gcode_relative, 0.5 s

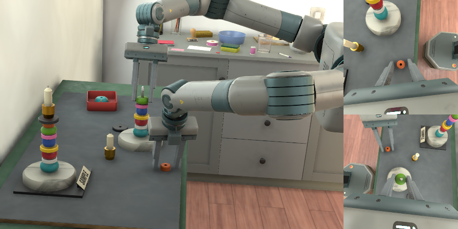R 682 110 162, 0 39 -92, 100 -1 0, 39. L 587 281 32, 11 -38 -92, -96 -27 0, 49. Camera 488 1752 743, 6 -93 -36, -99 -8 6

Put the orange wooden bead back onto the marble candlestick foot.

T1 G91 G1 X0.2 Y-1.1 Z0.4 A-0.1 B0.3 C0.0 S59.1
T2 G91 G1 X0.6 Y-0.3 Z1.1 A-0.1 B0.1 C-0.1 S23.5
